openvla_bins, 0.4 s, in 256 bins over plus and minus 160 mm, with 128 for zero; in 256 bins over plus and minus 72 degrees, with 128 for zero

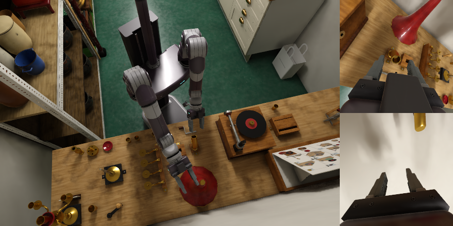R 87 314 847, 48 88 -3, 85 -46 24, 52. L 158 90 1176, 8 93 35, -88 23 -42, 66. Base. Camera 1289, -5 -40 -92

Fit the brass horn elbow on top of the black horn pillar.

128 128 128 128 128 128 142 117 139 138 139 153 132 178 128 128 128
